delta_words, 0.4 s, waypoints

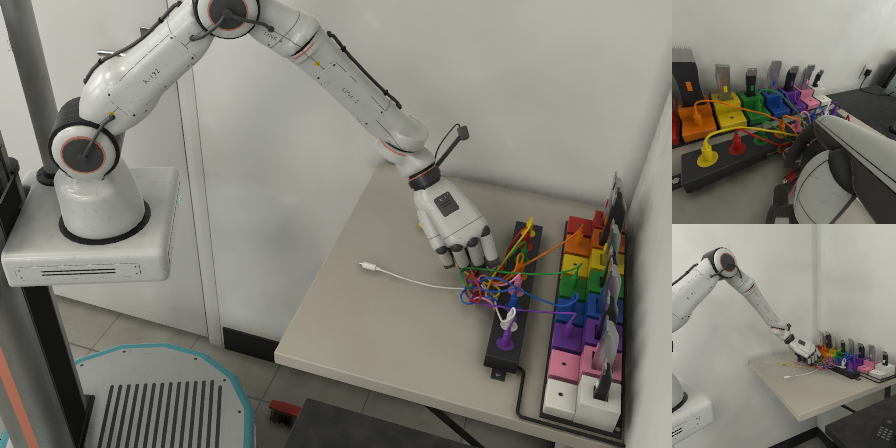R 308 904 1081, 39 91 14, 36 -1 -93, 16, tips 24 40 154, 25 93 156, 9 62 105, -14 57 94, -30 55 85. Base. Camera 919, 1 61 79, 100 -2 0

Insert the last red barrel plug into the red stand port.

R left 6 down 4 near 24 tipaway 0t500500500i500500500m500500500r500500500l500500500 B500500500
